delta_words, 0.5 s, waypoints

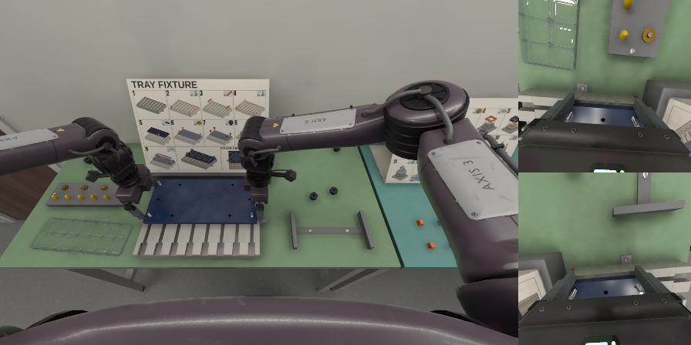R 5 616 335, 3 100 -1, 0 -1 -100, 110. L -365 616 336, -2 100 1, 0 -1 100, 110. Base. Head 0 54. Camera 671, 0 81 59, 100 0 0

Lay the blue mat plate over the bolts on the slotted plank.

R right 8 up 2 tipleft 2 close 1 L left 9 up 1 away 1 tipright 1 B500500500
